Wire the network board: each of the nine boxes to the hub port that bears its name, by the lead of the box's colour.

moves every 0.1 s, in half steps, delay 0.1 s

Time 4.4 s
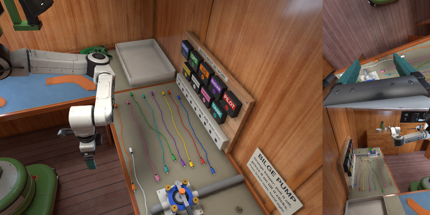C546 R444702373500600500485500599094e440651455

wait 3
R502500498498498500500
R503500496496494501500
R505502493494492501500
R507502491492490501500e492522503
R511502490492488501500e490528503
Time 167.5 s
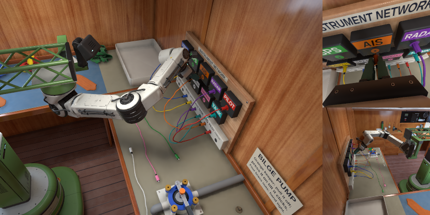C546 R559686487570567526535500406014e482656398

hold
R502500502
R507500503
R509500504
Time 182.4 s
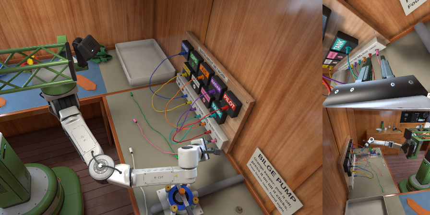C546 R569721404556554562528558424027e456704360

R423428458497486495500
R427416475496476491500
R432416499495468487500
R435424519493464485500
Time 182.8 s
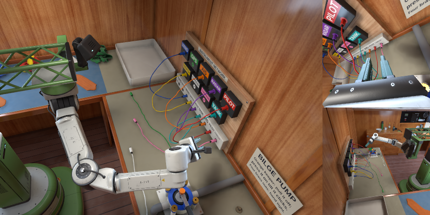C546 R554706396551553567540555427027e445699352

R434448543493462485500
R432474562493462485500
R432502579493464485500
R430516589493464485500
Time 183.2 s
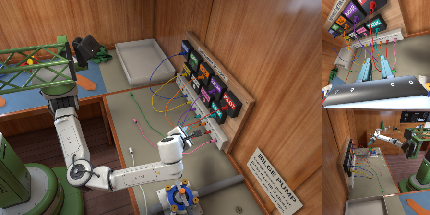C546 R539697406538552576564545437027e441697350

R429526594495466487500
R429528594495466487500
R428528592495466487500
R430530591493466487500e508520508
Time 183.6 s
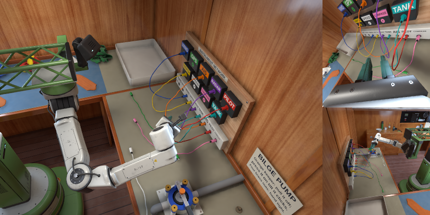C546 R525702426524553581581535453027e440703350

R430534591493464487500
R429538587493464485506
R429544586493464485500
R428548582493466487500
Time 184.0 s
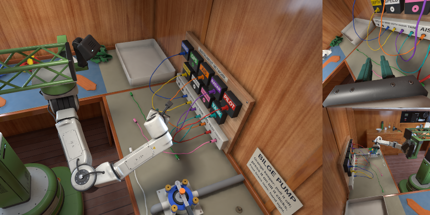C546 R510710444509556583594524474027e442709352

R429554577493466487500
R431560575493464485500
R434566570495464485500
R433570566493466487500
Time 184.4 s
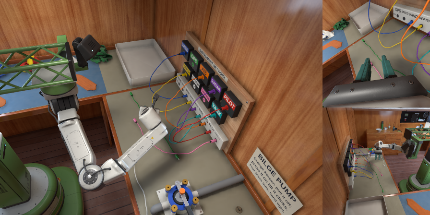C546 R495722461494560580599513498033e446715356

R434572564493466487500
R436574561493466485500
R444584553495470487500
R454594543496476491500
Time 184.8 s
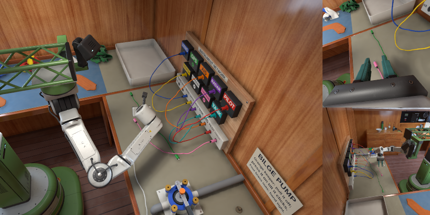C546 R481737474481565574598503522033e451723363

R471592527497484495500
R485580514497492497500
R495554503
R500528500
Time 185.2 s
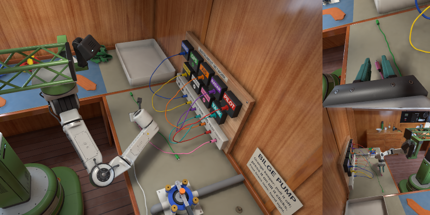C546 R476756479476567571595500532033e450732368

R500510500
R500502500
hold
hold
hold
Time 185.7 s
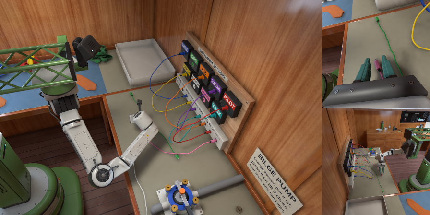C546 R476758479477567570595500532033e449733368

R500518498
R500538498
R500544498
R500536498
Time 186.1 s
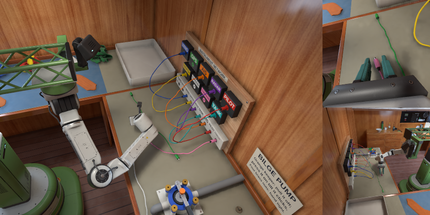C546 R476763479476567570595500532033e447735368

R500520498
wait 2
R498498500500500500467
hold
R500500500
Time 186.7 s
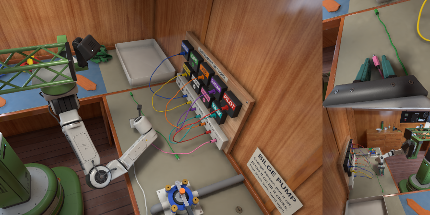C546 R476767479477567570595500532033e445737369

hold
hold
hold
hold
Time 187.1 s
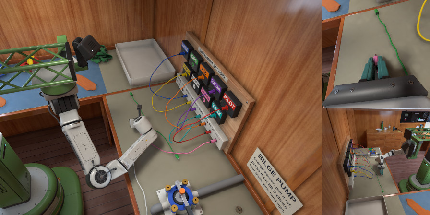C546 R476767479477567570595500532014e445737369

hold
R503478497
R511454493500504500500
R522424489500512500500
R531402485500522500500
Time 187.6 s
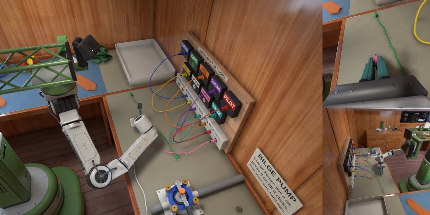C546 R477762478477567571595500531014e447735368

R536392478500530500500
R537390473500534500500
R532390470500536500500
R530390471502536500500
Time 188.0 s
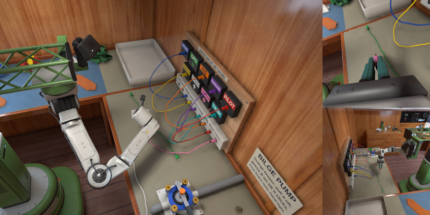C546 R484741474492567573599500511014e449723362

R532392470502534500500
R539392471500534500500
R548396475500534500500
R559400481500536500500
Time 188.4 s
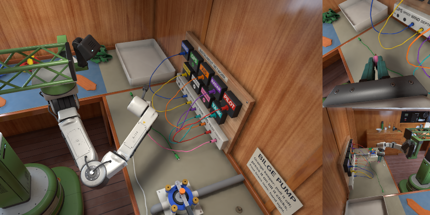C546 R491718467511567573599500486014e449707356

R571406488500536500500
R580412492500534498500
R587418497502534498500
R592420500502534498500
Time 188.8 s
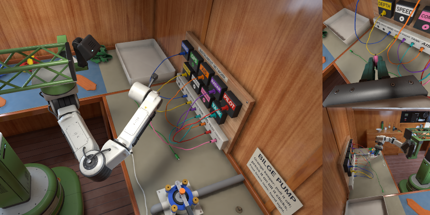C546 R506698465528568568592500461014e454688356

R594422499500534500500
R595430501500536500500
R600452506500538498500
R605480513500540498500
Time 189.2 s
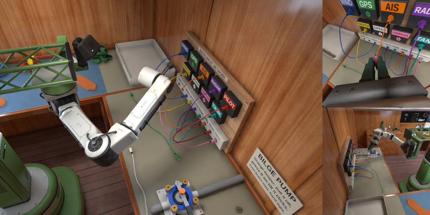C546 R525682464544567559580500440014e460670362

R604518518500540498500
R597550523500538498500
R583576522500538500500
R569592517500540500500
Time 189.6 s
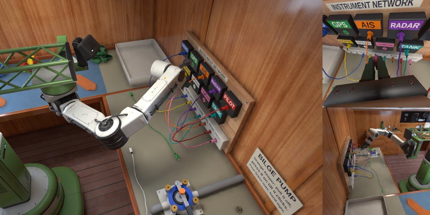C546 R547684468559567545560500420014e469661374

R556604512500536498500
R547608510498530498500
R541596509498518500500
R535576511
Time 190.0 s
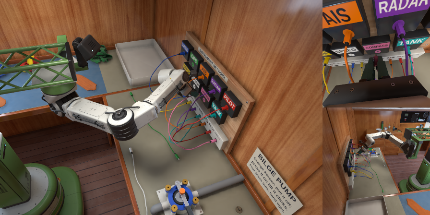C546 R560703472569567528538500408014e477663384

R524550507500502500500
R511526504
R502508502
hold
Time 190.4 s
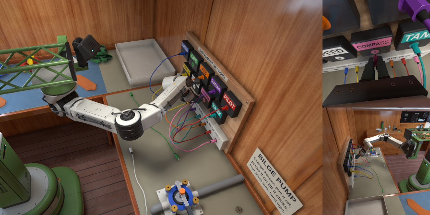C546 R565714473570567526535500406014e481669388

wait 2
R500500500
R504500501
R507500503
R509500504
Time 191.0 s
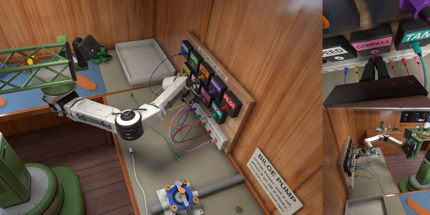C546 R566715473570567526535500406014e481669388

R509500504
R511500504
R511500504
R512500506
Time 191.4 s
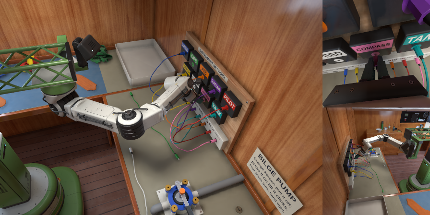C546 R567715474570567526535500406014e482669389

R513500505
R516500507
R520500506
R520500508
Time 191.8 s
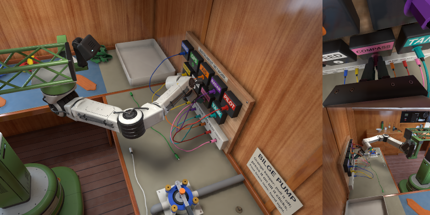C546 R569715475569568526535500406014e483670391

R500500500500500500500
R500500500502500498500
hold
hold
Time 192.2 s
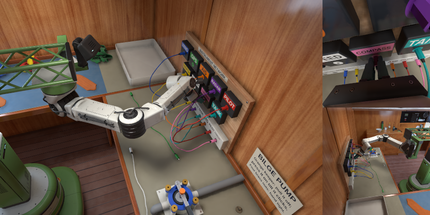C546 R569715475569568526535500406014e483670391

hold
hold
R500498502500500500513
R500498502500500498500
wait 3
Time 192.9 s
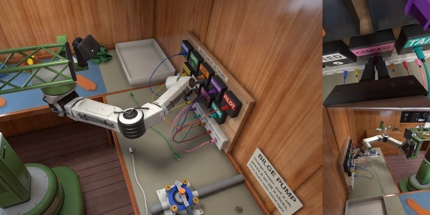C546 R569715475570567525534500406014e483670391

hold
hold
R488488494
R473472488
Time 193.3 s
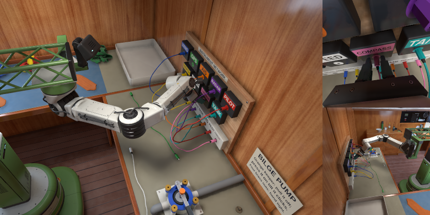C546 R569715475570567526535500406027e483670391

R453446482
R440426479
R440408479
R449400481
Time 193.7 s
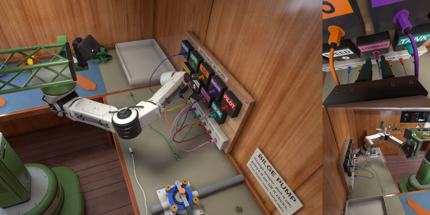C546 R561705472570566526535500406027e478663385

R444402480e461452474
R431412476e464476465
R417428469500498502500e455484457
R408442465500494502500
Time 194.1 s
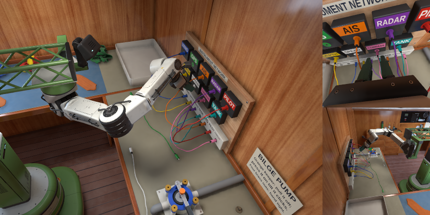C546 R548685467570567526535500406027e470654379

R400458463500486500500
R396472464500476500510
R395494462500468500500
R397514461500462500500
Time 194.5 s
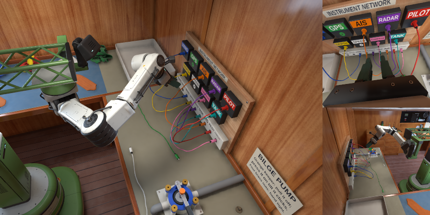C546 R528675460567567532543500410027e457653366

R409542461500460502500
R423566460500460502500
R436584459500462502500
R442594460500462500500
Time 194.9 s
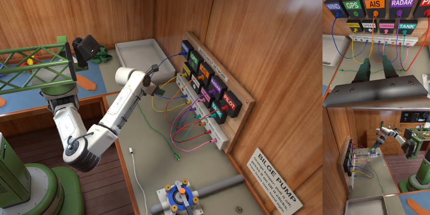C546 R509683451556567549566500425037e444671352

R446598461500464500500
R446598461500464502500
R446598461498464502500
R446596461498464500500
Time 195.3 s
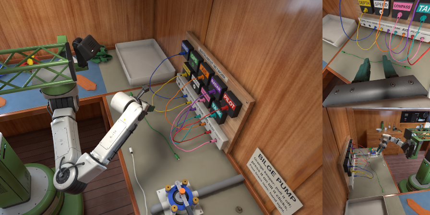C546 R497703443542567562583500445037e430699345

R446596461500464500500
R448596458500464500500
R448596458498466500500
R448598460498466500500
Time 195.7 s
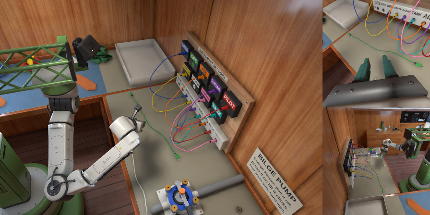C546 R485723434524567571595500468037e414723348

R455602465498470500500
R465606471498476500500
R477598480498486500500
R488582490500492502500
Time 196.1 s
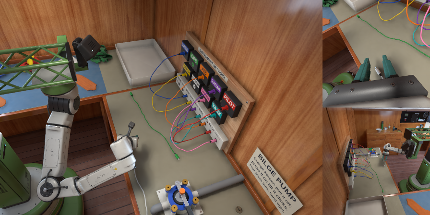C546 R476745427509567574599499488037e400737355

R495554497
R500530498
hold
hold
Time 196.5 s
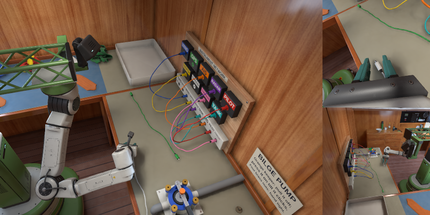C546 R474757426506566574600500492037e395743359

hold
R500520498
R501538496
R501542496
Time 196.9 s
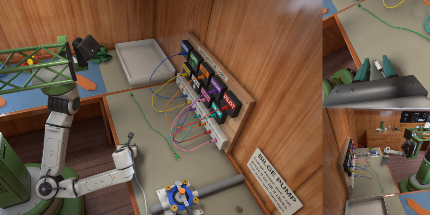C546 R474759426506567574600500492037e395743360

R501534496
R500522498
hold
hold
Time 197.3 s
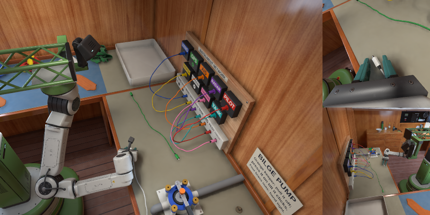C546 R475766425506567574600500492037e393746362

R500498500498500500463
hold
hold
hold
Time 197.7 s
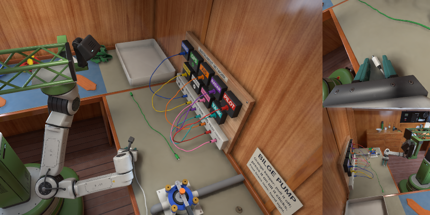C546 R475766425506567574600500492033e393745362

hold
hold
hold
hold
R500478500
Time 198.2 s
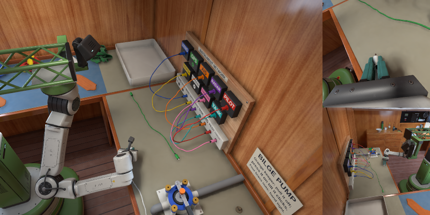C546 R475766425506567574600500492014e393745362

R500452500
R500422500
R499400504500500498500
R505398523497504495500e535462472
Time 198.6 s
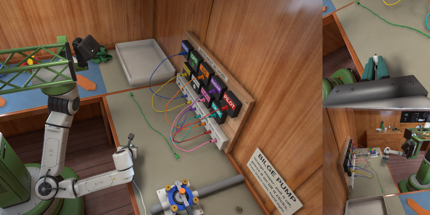C546 R475757425506567574600500492014e396741358

R510410547493510489500
R518428572490516484500
R522442589487520480500
R524448597485520477500
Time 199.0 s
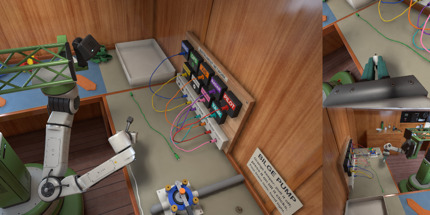C546 R477739434515571569599493486014e405733353

R524450599483522477500
R522454600483522477500e660420511
R521458596485520477500e672416537
R516470570490514484500e632434540
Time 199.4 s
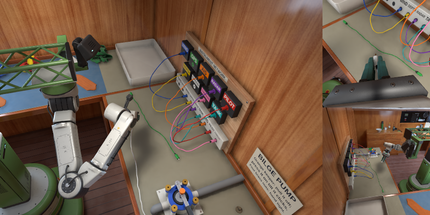C546 R482728454536575556593475473014e432718351

R510482543496510491500
R506490525497506495500
R503492524497506495500e546460523
R506492525496506493500e544412513
